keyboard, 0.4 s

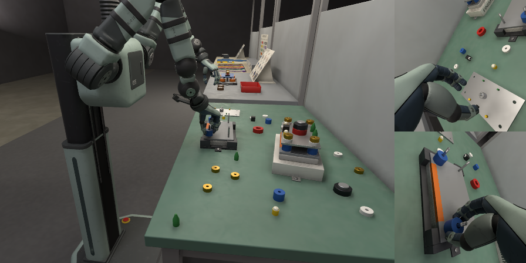R 45 336 855, 0 100 0, 81 0 59, 21, tips 12 23 104, 20 57 105, 5 57 105, -9 35 47. L 70 233 1276, 1 100 -1, -89 1 46, 38, tips 13 -14 105, 20 -64 106, 5 -65 105, -8 -34 55. Base. Camera 1248, 0 37 93, 100 -1 0

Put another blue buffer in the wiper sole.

R> f4 z2 thumb 0 -11 3 index 1 7 1 middle 0 7 2 ring 0 0 -1
